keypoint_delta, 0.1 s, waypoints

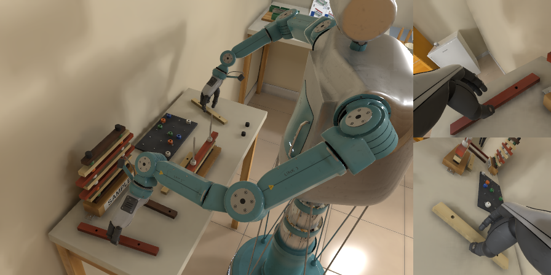R 67 866 1222, 0 100 0, -74 0 -67, 20, tips 16 22 125, 16 71 125, 6 43 74. L -195 840 566, -23 97 7, 30 0 95, 34, tips 15 -23 124, 21 -71 126, 4 -71 125. Camera 892, 4 65 76, 100 -6 0

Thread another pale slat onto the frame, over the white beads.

R499510500495500493509500507t500506500i500490500m500501500 L500500501499500494502500502t501500500i500500499m499501500
